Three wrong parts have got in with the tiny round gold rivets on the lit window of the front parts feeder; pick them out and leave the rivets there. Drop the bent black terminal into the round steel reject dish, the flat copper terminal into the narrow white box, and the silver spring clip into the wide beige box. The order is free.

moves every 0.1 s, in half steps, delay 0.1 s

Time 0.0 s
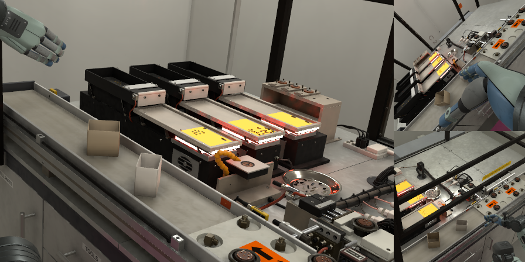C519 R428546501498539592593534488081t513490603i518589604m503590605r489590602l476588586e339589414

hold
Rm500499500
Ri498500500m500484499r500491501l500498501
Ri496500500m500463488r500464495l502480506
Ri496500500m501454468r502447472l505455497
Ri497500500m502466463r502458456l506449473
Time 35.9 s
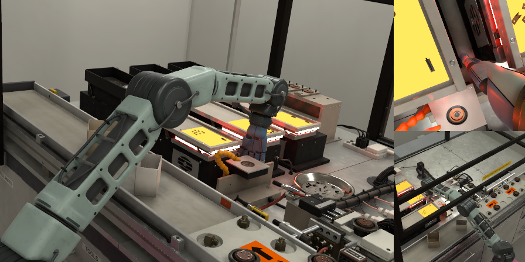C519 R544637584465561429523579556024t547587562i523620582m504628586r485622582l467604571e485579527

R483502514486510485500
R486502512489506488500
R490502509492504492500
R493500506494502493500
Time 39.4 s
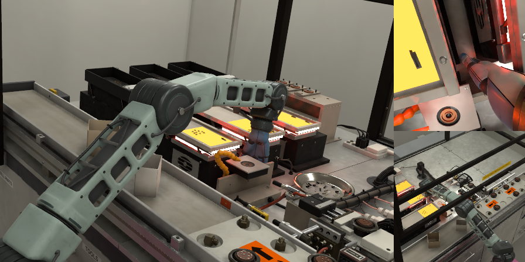C519 R550639582476557421513582555025t547587562i523620582m504629585r485622582l467604571e489584528

R511498495499480504500
R511498495499480504500
R511498495499480504500
R511498495499480504500
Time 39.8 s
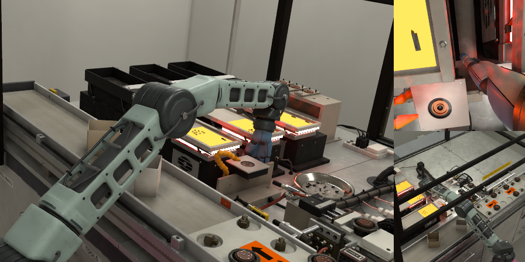C519 R553639581487556418502583556024t547587562i523620582m504629586r485622582l467604571e491586528

R511498495499480504500
R512498497501480504500m499500500
R512500497501482504500
R514500497499480504500
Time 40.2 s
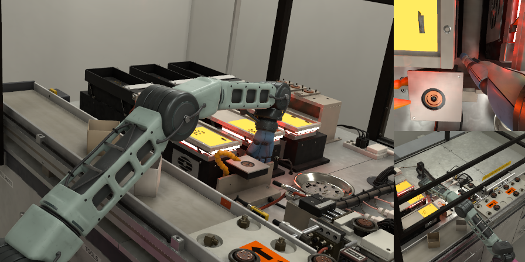C519 R556639581497556417491582556024t547587562i523620582m504628586r485622582l467604571e493587528

R514500497499480504500
R514500497501480504500m498500500
R514500499501480504500m497500500
R514500499499480504500
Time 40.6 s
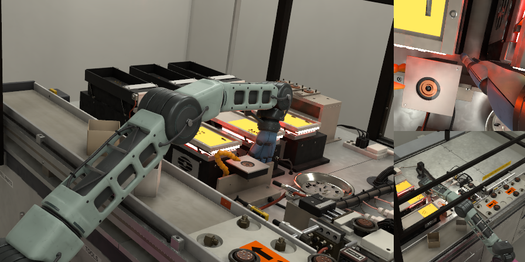C519 R560639580508557418479581554025t547587562i523620582m505629585r485622582l467604571e494589528

R514500499499482504500m496500500
R514500499501482504500
R516500498501482504500
R518500500499482504500m495500500
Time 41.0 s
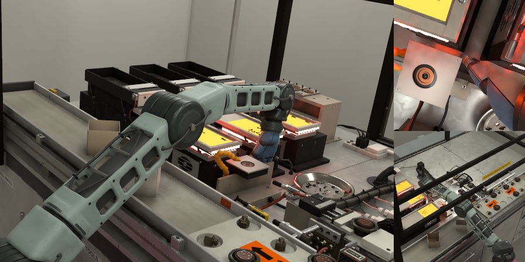C519 R563640580518558421468580551025t547587562i523620582m506629586r485622582l467604571e496591528

R518500500499482504500
R517500502500484502500m494500499
R515500503500486500500
R513498501500492498500
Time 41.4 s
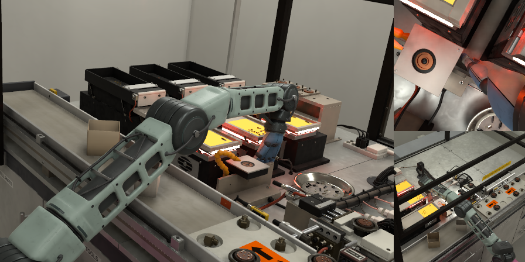C519 R568640581526559424458578546024t547587562i523620582m505628586r485622582l467604571e499595529

R508498500501498496500m495500500
R504498501501502494500
R502498501500506492500
R500498502500508490500m498500500
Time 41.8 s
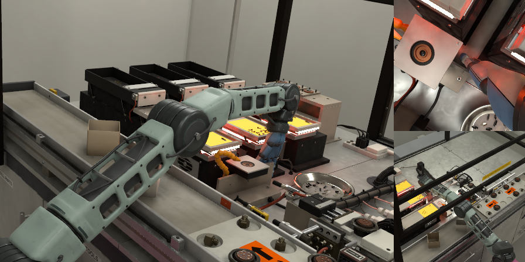C519 R570640581529559425459579546024t547587562i523620582m502628586r485622582l467604571e499595529

R500496500498512490500
R498498500498514490500m498500500
R497498503498512492500m499500500
R499498502500510492500
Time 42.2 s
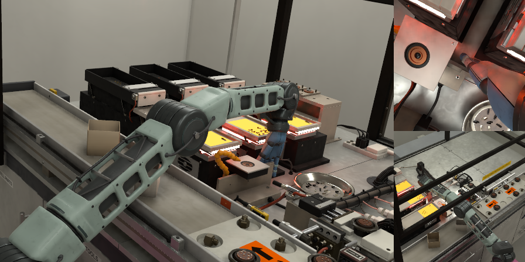C519 R570639582526557422468581549024t547587562i523620582m502628586r485622582l467604571e498595530

R502498501500506492500m499501499
R503498503500504492500
R503498503501502494500
R503498503501502494500
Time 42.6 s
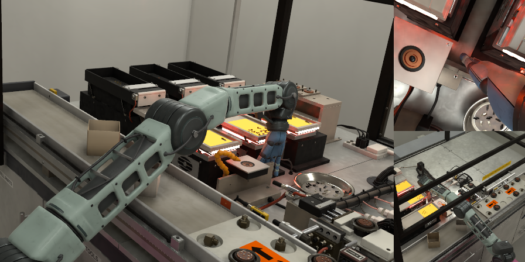C519 R571639583526557422474582551024t547587562i523620582m503628586r485622582l467604571e497595530

R503498503500500492500m499501499
R503498503498500492500m499501499
R503498503498502492500
R501498504
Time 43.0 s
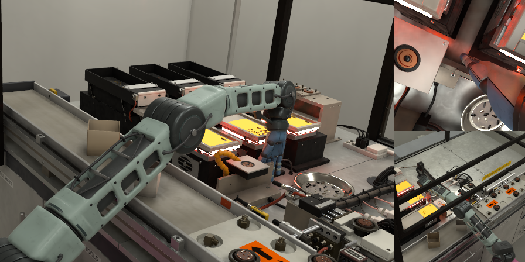C519 R572639583529555422478583551025t547587562i523620582m504629586r485622582l467604571e496595531

R501498504499500496500
Rm499501499
hold
hold
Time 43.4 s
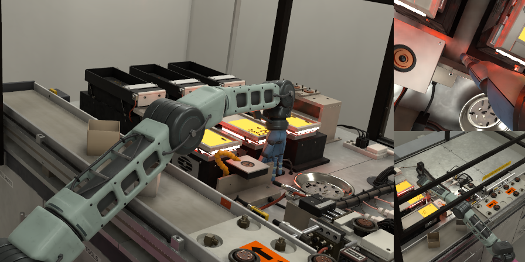C519 R572639584530555422480584551025t547587562i523620582m503629586r485622582l467604571e496595532

R498490499501500498500
R500482500503500495500
R502478501507500494500
R505486503511502493500m501499501
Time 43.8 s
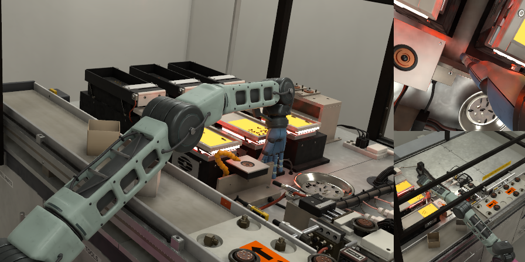C519 R573637585531556423482583553025t547587562i523620582m503630585r485622582l467604571e496593531

R507492504515502492500
R508498506513500493500
R506498507509500496500
R503500505507500496500
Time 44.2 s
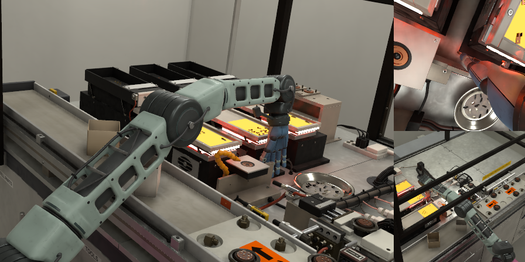C519 R575636586533561428486579560025t547587562i523620582m504629586r485622582l467604571e495590529

R502498501
hold
hold
hold
R493494496497496503500
